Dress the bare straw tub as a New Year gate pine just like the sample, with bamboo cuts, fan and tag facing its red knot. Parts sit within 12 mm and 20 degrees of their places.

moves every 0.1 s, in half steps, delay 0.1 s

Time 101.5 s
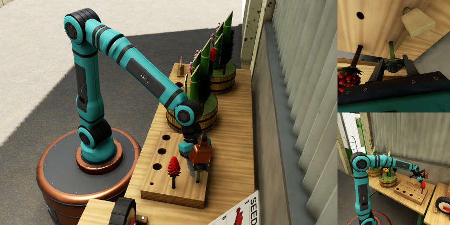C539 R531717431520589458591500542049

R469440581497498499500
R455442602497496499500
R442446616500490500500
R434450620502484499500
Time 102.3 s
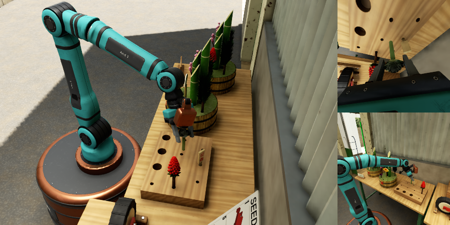C539 R515701462526588460584500554049

R421472623503464501500
R431476629502462499500
R452482638503462501500
R473486642502464499500
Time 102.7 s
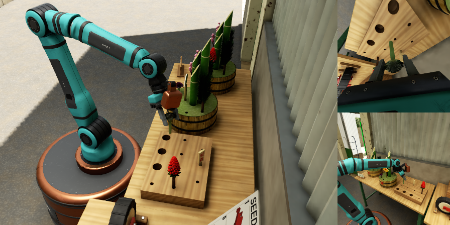C539 R503696482533588466572500570049

R496490648503466501500
R512494648503468501500
R529494648503470501500
R537494644502474499500
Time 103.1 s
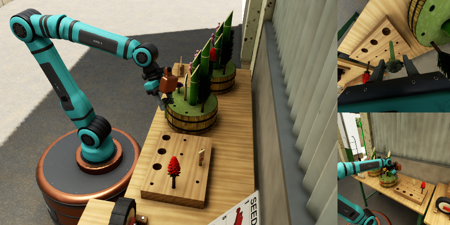C539 R502695505538588473558501582049

R543494634502480499500
R543496620
R536498592
R527500567
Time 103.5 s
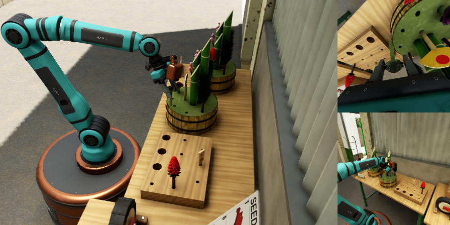C539 R509694528541588477549501587049

R516500537
R508500519
hold
hold
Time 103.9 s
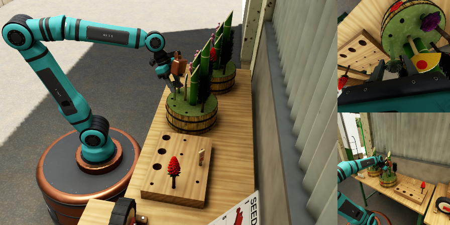C539 R511694533541588477548500588049

hold
R497512499
R497526499
R497538499501498502500
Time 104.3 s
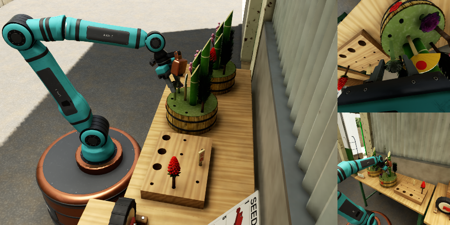C539 R511696533541588477548500587049

R497540499
R497538499
R498536501
R498538501
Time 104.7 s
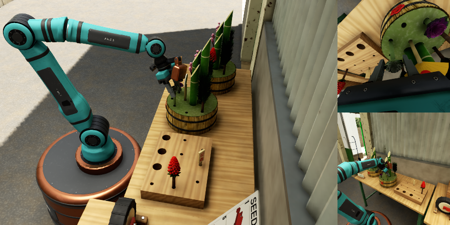C539 R511703533541589478548500588049

R500542500
R498546501
R497548499
R498538501
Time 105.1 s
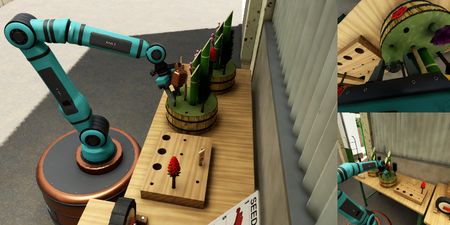C539 R511710533541589478548500588049

R497528499
R498514501
hold
hold
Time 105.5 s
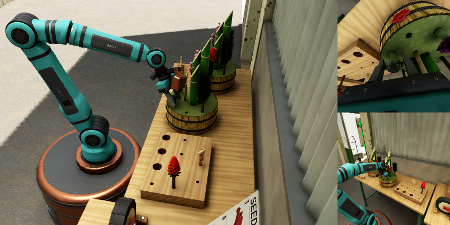C539 R511714533541589478548500588049

hold
R497498499500500500516
hold
hold
hold
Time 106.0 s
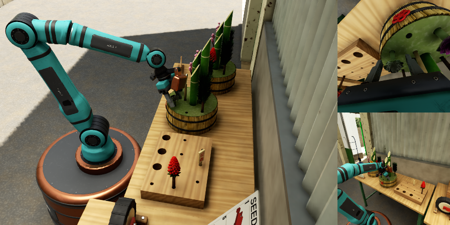C539 R511714533541589478548500588065

R500498500
hold
hold
hold
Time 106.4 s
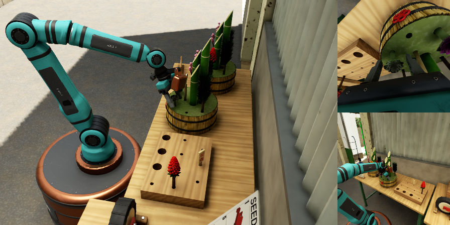C539 R511714533540589478548500588065

hold
R498496501
R495484503
R490464503
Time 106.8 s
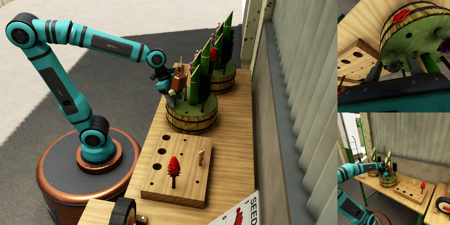C539 R511714533540589478548500588065

R484434504
R478406501
R471384489
R469374472
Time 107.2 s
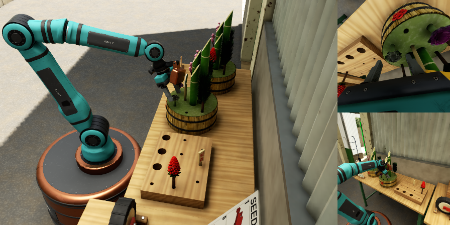C539 R508701533541589478548500588065

R468380445
R471394422
R474416398
R476438381
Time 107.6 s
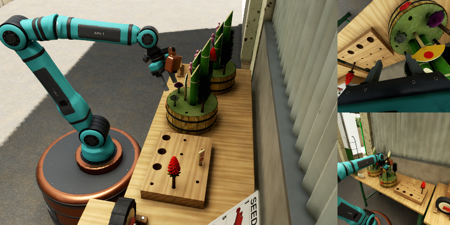C539 R503683522541589479547499588065

R479460370
R482476362
R484492358497502499500
R484504354496502497500
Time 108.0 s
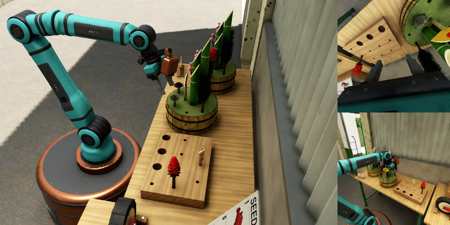C539 R500678501541589479547499588065

R483514352495502496500
R483520352494502494500
R488522352493502492500
R492524352493502492500
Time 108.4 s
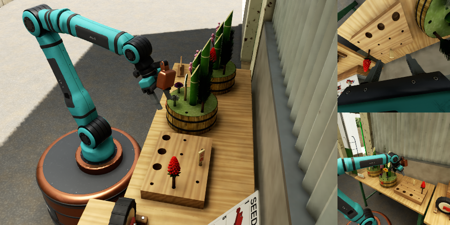C539 R498681478543587477548499588065

R503526350493502492500
R510528351493502492500
R517530352
R521532354495500496500
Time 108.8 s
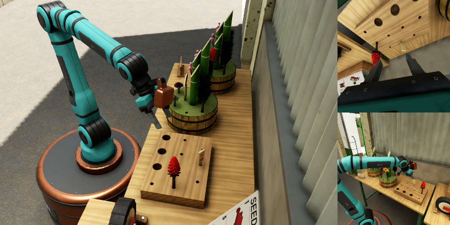C539 R499685454547585475548499588065

R521532363
R522532377
R518528404
R513522432
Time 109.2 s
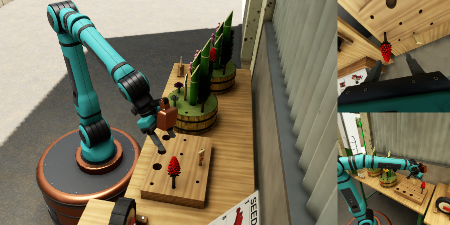C539 R503690433548584474548500588065

R506512460
hold
hold
hold
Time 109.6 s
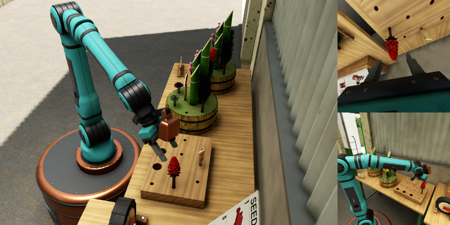C539 R504692428548584474548500588065

hold
hold
R499498503
hold
R499498503
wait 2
R503514501
R507532496
R514560492
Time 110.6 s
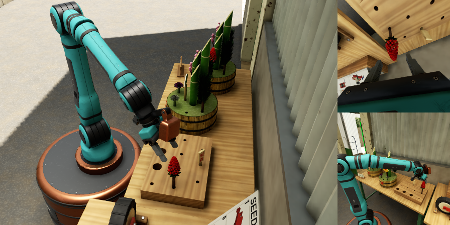C539 R504693428548584474548500588065

R519578489500502500496
R519582489
R518576490500502500496
R512558493
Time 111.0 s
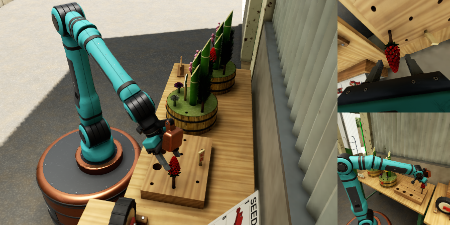C539 R507705426547584474549500587057

R509542495499500498496
hold
hold
R499500503
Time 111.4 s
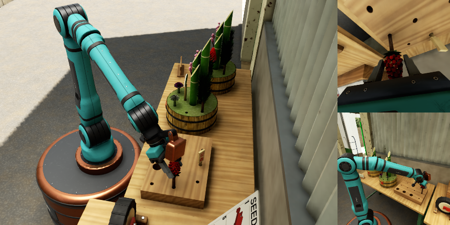C539 R509712425548584473549500587053

R497498504500500500496
hold
R498498501500500500496
hold
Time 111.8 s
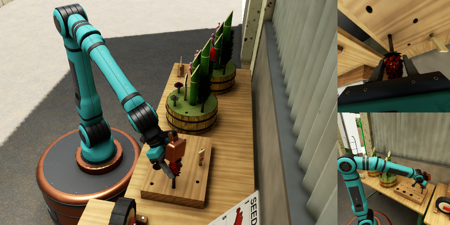C539 R509712425548584473549500587047

hold
hold
R498486501500500500496
R498474501
R499458503
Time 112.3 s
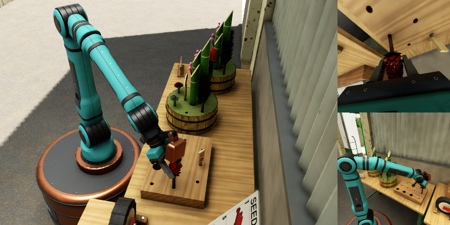C539 R509712425548584474549500587047

R499446503
R499434503
R498428505
R501428518
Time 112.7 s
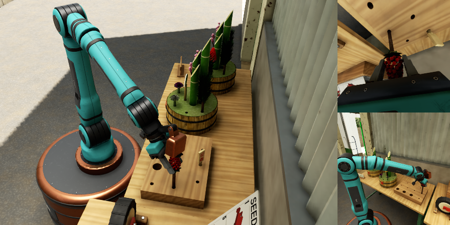C539 R509704425548584474549500587047

R506430536
R508430561
R509428584
R504426603
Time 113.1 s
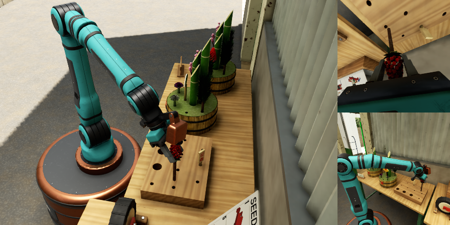C539 R510693431547584473549500587047

R496424614
R487428619
R482432621
R481442624
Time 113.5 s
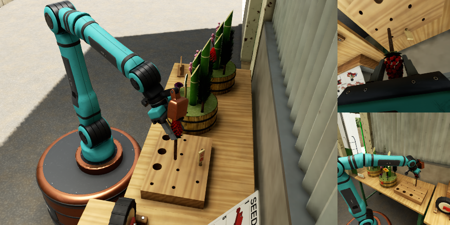C539 R510681449547584473549500587047

R484450629
R493464634
R501476636
R515488636
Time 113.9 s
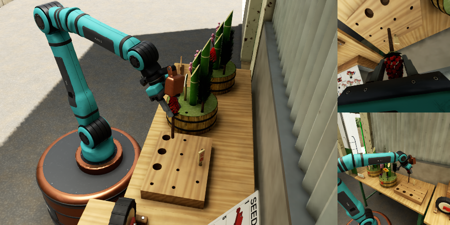C539 R508673470547584473549500587047

R524498635502498499500
R533504632
R540508631
R546514630
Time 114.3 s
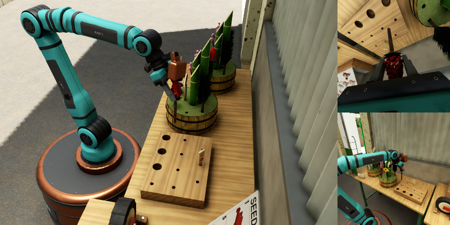C539 R512673491548584473549500587047

R548518626
R550520616
R547518602
R538516577
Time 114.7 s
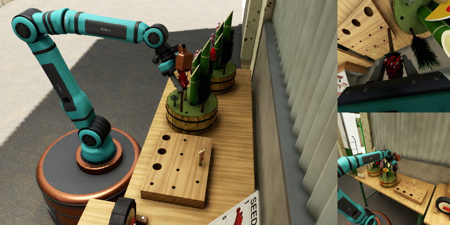C539 R519676511548584473549500587047

R527512554
R515508531
hold
hold
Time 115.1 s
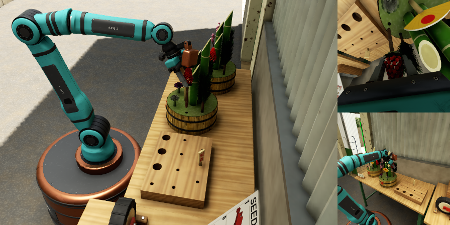C539 R524678520548584474549500587047

hold
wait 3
R498498496
hold
hold
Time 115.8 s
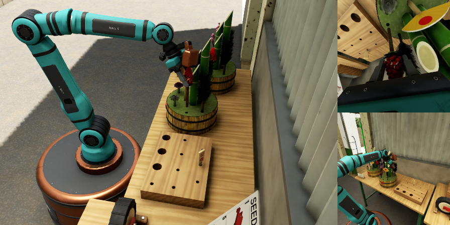C539 R524678520548584474548500588047

hold
hold
R498510501
R498522501
R498534501
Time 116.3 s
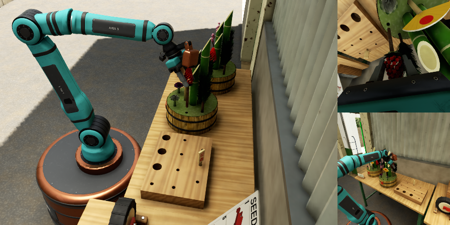C539 R524679520548584474548500588047

R496538502
R496538502
R498536501
R497538499
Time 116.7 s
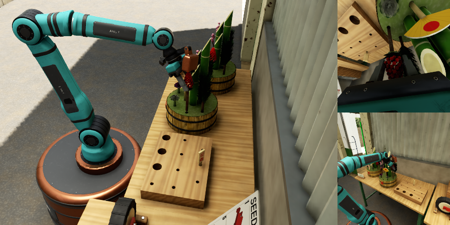C539 R524685520548584474548500587047

R497544499
R497546499
R498546501
R498538501
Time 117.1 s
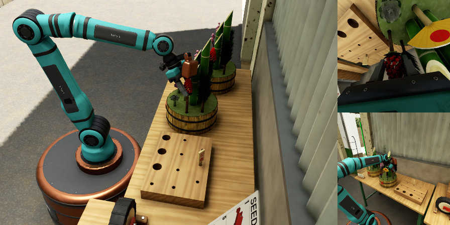C539 R524693520548584474548500588047

R498526501
R497514499
hold
hold
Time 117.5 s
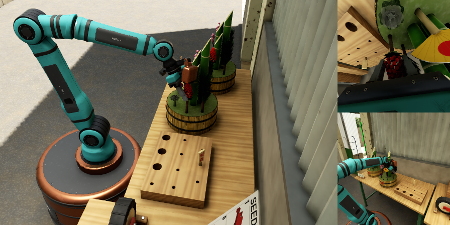C539 R524697520548584474548500588047

R498498501
hold
hold
R498498501500500500516
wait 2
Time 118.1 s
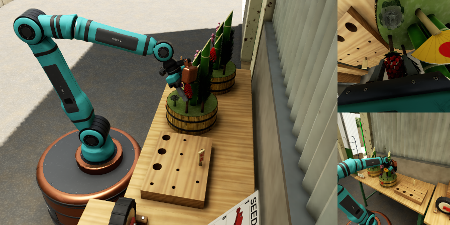C539 R524697520548584474548500587063

hold
hold
hold
R494484501
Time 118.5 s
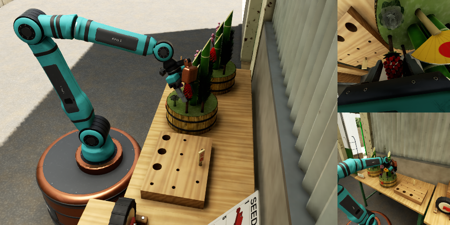C539 R524697520548584474548500588063

R490466503
R481438508501496502500
R476414511502490504500
R471398505504480507500
